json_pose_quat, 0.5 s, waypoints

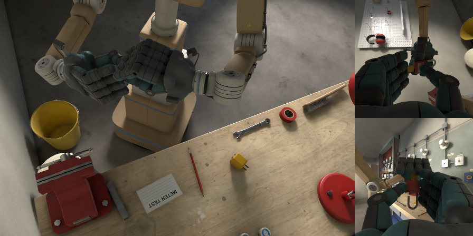R 514 41 1140, -3 91 40, 100 3 -1, 33, tips 0 -33 180, 43 25 183, 14 25 183, -14 25 183, -43 25 183. L 513 81 1168, 7 -98 -21, -5 21 -98, 33, tips 0 32 180, 43 -27 184, 14 -27 184, -14 -27 184, -43 -27 184. Camera 916 290 1707, -51 -7 -86, -34 93 13
{"right": {"position": [0.514, 0.041, 1.140], "rotation": [0.604, -0.383, -0.390, -0.580], "gripper": 0.033, "thumb": [0.000, -0.033, 0.180], "index": [0.043, 0.025, 0.183], "middle": [0.014, 0.025, 0.183], "ring": [-0.014, 0.025, 0.183], "little": [-0.043, 0.025, 0.183]}, "left": {"position": [0.513, 0.081, 1.168], "rotation": [0.014, -0.042, 0.776, -0.629], "gripper": 0.033, "thumb": [0.000, 0.032, 0.180], "index": [0.043, -0.027, 0.184], "middle": [0.014, -0.027, 0.184], "ring": [-0.014, -0.027, 0.184], "little": [-0.043, -0.027, 0.184]}}

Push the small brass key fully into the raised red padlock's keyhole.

{"right": {"position": [0.513, 0.038, 1.138], "rotation": [0.603, -0.382, -0.393, -0.580], "gripper": 0.041, "thumb": [0.000, -0.038, 0.180], "index": [0.043, 0.030, 0.183], "middle": [0.014, 0.030, 0.183], "ring": [-0.014, 0.030, 0.183], "little": [-0.043, 0.030, 0.183]}, "left": {"position": [0.513, 0.080, 1.169], "rotation": [0.014, -0.042, 0.774, -0.631], "gripper": 0.015, "thumb": [0.000, 0.019, 0.177], "index": [0.043, -0.022, 0.183], "middle": [0.014, -0.022, 0.183], "ring": [-0.014, -0.022, 0.183], "little": [-0.043, -0.022, 0.183]}}
